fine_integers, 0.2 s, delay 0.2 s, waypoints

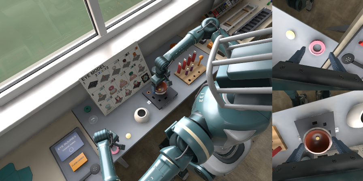R 396 7 103, -1 1 -100, -2 100 1, 93. L 305 454 49, 0 0 -100, -28 96 0, 79. Base. Camera 15 417 970, 45 -27 -85, -63 -77 -9
39560,671,10278,253,-31360,-91,9346,30525,45446,4907,4461,-31069,-17,7948,0,0,0

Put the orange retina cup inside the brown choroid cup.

39560,671,11278,153,-31349,-70,9585,30479,45366,4942,4471,-31075,-83,7948,46,-22,9
